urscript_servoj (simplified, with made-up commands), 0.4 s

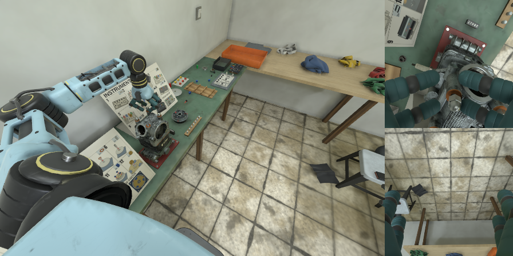R joints -13 91 31 128 90 -88 -51, 420 -341 1137, 34 0 -94, 0 100 0, 112, tips 19 -66 131, 19 66 131, -19 66 131, -19 -66 131. L joints 40 79 -36 94 82 -95 124, 439 476 1022, 0 0 -100, 40 -92 0, 18, tips 19 17 109, 19 -17 109, -19 -17 109, -19 20 110. Torso joints 767. Base. Head 31 49. Camera 121 40 1464, 56 34 -75, 52 -85 0
right: servoj([-0.2290, 1.5943, 0.5426, 2.2374, 1.5678, -1.5304, -0.8897])
right: rq_move(0)
right: set_thumb([0.019, -0.066, 0.131])
right: set_index([0.019, 0.066, 0.131])
right: set_middle([-0.019, 0.066, 0.131])
right: set_ring([-0.019, -0.066, 0.131])
left: servoj([0.7031, 1.3806, -0.6234, 1.6382, 1.4290, -1.6615, 2.1586])
left: rq_move(215)
left: set_thumb([0.019, 0.017, 0.109])
left: set_index([0.019, -0.017, 0.109])
left: set_middle([-0.019, -0.017, 0.109])
left: set_ring([-0.019, 0.020, 0.110])
set_torso([0.767])
set_base([0.000, 0.000, 0.0000])
set_head([0.5483, 0.8502])

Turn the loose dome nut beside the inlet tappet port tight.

right: servoj([-0.2318, 1.6008, 0.5406, 2.2331, 1.5698, -1.5238, -0.8907])
left: servoj([0.7603, 1.2852, -0.6300, 1.5873, 1.3662, -1.7171, 2.1648])
left: set_index([0.019, -0.017, 0.108])
left: set_ring([-0.019, 0.016, 0.109])
set_base([0.000, 0.000, 0.0008])
